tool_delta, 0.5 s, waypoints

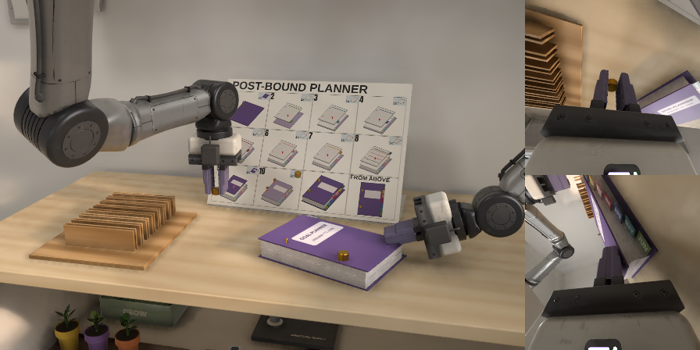R 217 377 869, -92 32 20, 31 95 -7, 0. L -96 339 1036, 0 100 0, 99 0 -16, 16. Base. Camera 1184, 0 29 96, 100 1 0

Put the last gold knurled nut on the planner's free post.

R499502500499500500500 L415589502500500406484 B500500500
